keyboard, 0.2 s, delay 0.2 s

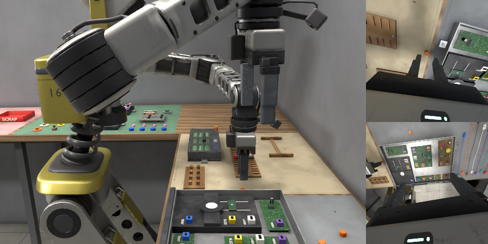R 114 134 548, 0 100 0, 7 0 -100, 110. L 148 389 857, 0 100 1, -6 1 -100, 30. Base. Camera 449, -1 27 96, 100 3 0

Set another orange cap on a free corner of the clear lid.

-
